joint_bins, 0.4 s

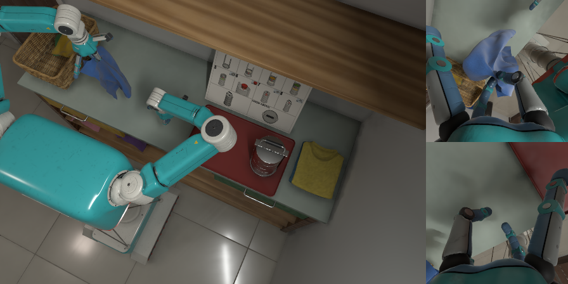R joints 100 62 -95 126 86 -68 -98, 404 -181 100, 19 1 -98, -98 -7 -19, 29, tips 0 -21 123, 95 0 109, 0 21 123, -95 0 109. L joints 131 48 -90 93 -52 90 -33, 407 91 346, 7 0 -100, -20 -98 -2, 1, tips 0 6 122, 96 0 108, 0 -8 122, -96 0 109. Torso joints 379. Base. Camera -44 -583 1330, 31 14 -94, 40 -92 0

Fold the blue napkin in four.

129 127 128 128 128 127 129 58 128 128 128 128 128 128 128 128 128 128 128 128 128 130 128 130 128 128 128 0 128 128 128 128 128 128 128 128 128 128 128 128 128 128 128 128
